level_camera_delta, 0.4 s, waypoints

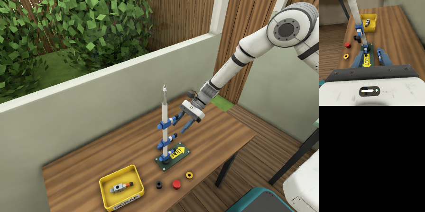R 70 607 509, -66 57 -49, -59 1 81, 48. Camera 751, -2 68 73, 100 3 0

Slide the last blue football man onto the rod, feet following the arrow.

R468568516501500500500
